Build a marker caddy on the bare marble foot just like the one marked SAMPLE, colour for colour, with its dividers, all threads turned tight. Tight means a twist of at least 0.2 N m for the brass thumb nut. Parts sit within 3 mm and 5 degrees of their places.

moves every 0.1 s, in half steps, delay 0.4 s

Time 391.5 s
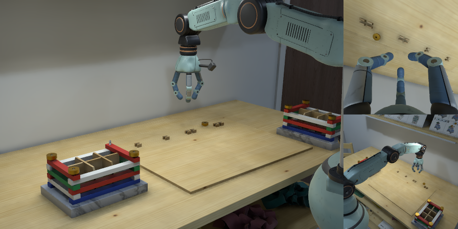C516 R516593629500600500415500447039t500473647i523514646m476513646e562519556

B499474500
B499479500
B500485500
B500491500
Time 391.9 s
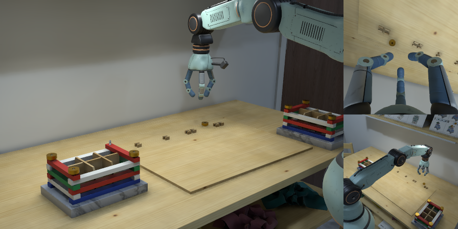C516 R525593637500600500415500447039t500473647i523514646m476513646e570519564

hold
hold
R499502499
R499520501
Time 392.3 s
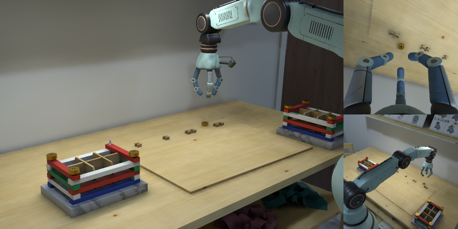C516 R532593643500600500415500447039t500473647i523514646m476513646e578519570

R499542501
R496556501
R496560501
R496562501
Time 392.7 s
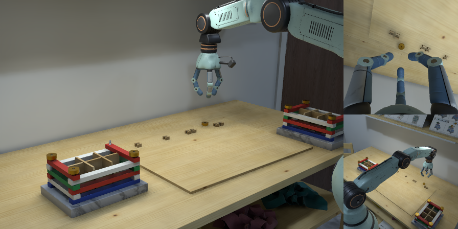C516 R532593643500600500415500447039t500473647i523514646m476513646e578519570

R496560504501498501500
R497554503
R497540503
R497522500
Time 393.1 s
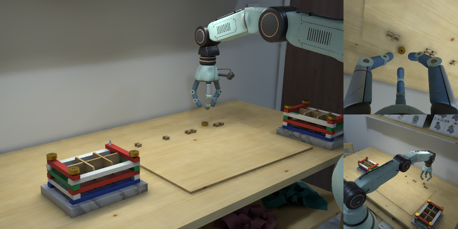C516 R531607643500600500415500447039t500473647i523514646m476513646e577529572

hold
R500500500
hold
hold
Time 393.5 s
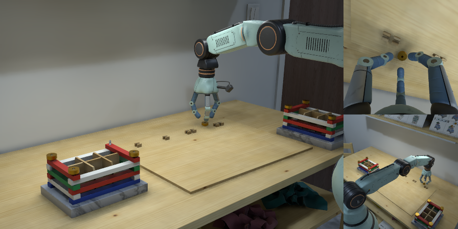C516 R530616644500600500416500446039t500473647i523514646m476513646e576536572

hold
R501500501
hold
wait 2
R497502500
